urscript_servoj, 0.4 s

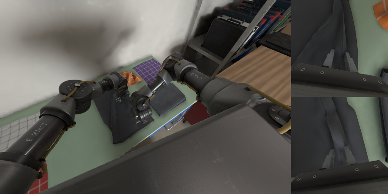R joints 73 11 -120 112 -64 -42 -3, 392 -95 821, 25 5 -97, 21 -98 1, 32. L joints 74 -16 -120 42 -58 -7 -14, 603 -20 819, 26 6 -97, 22 -98 0, 32. Torso joints 833. Base. Head -22 56. Camera 116 -27 1517, 52 -21 -83, -37 -93 0
servoj([1.2740, 0.1895, -2.0880, 1.9510, -1.1227, -0.7367, -0.0586]) # right
rq_move(181) # right
servoj([1.2884, -0.2774, -2.0983, 0.7315, -1.0059, -0.1254, -0.2379]) # left
rq_move(180) # left
set_torso([0.833])
set_base([0.000, 0.000, 0.0000])
set_head([-0.3830, 0.9758])

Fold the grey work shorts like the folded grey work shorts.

servoj([1.2678, 0.1910, -2.0894, 1.9411, -1.1130, -0.7388, -0.0731]) # right
servoj([1.2825, -0.2816, -2.1028, 0.7177, -1.0009, -0.1209, -0.2449]) # left
set_base([0.000, 0.000, -0.0005])
